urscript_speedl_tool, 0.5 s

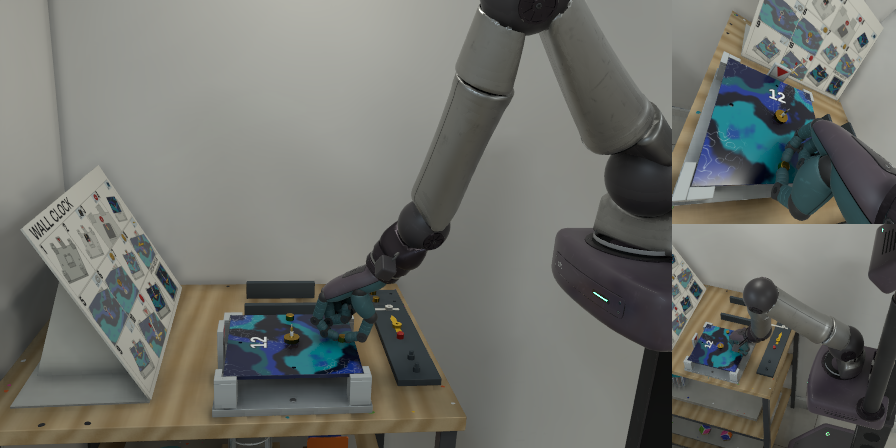R 26 457 885, 0 100 0, -94 0 34, 3, tips 18 33 107, 19 57 109, 7 45 63, -10 43 56, -22 42 51. Base. Camera 1352, 1 28 96, 100 -4 0

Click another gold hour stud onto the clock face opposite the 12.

speedl(in_tool([-0.001, 0.000, 0.000, 0.00, 0.00, 0.00]), a=5)
rq_move(255)
set_thumb([-0.001, -0.010, 0.005])
set_index([-0.003, 0.009, 0.005])
set_middle([0.000, 0.000, 0.000])
set_ring([0.000, 0.000, 0.000])
set_little([0.000, 0.000, 0.000])
set_base([0.000, 0.000, 0.000])
